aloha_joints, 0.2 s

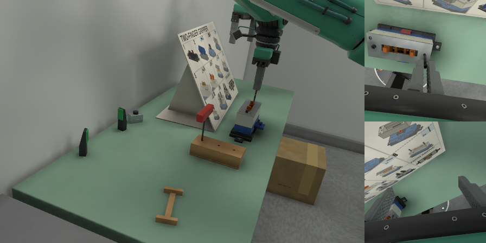R joints 95 27 -83 83 -86 100 -124, 658 -126 1029, 0 0 -100, 0 -100 0, 110. L joints 110 22 -111 114 102 -71 106, 475 36 933, 0 0 -100, 34 -94 0, 7. Torso joints 580. Camera 27 927 1217, 58 -71 -41, -74 -67 12
[1.913, 0.391, -1.935, 1.987, 1.776, -1.242, 1.853, 0.06, 1.665, 0.478, -1.453, 1.441, -1.507, 1.741, -2.169, 1.00, 0.580]

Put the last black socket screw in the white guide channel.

[1.905, 0.390, -1.940, 1.987, 1.767, -1.237, 1.855, 0.00, 1.665, 0.478, -1.453, 1.441, -1.507, 1.741, -2.169, 1.00, 0.579]
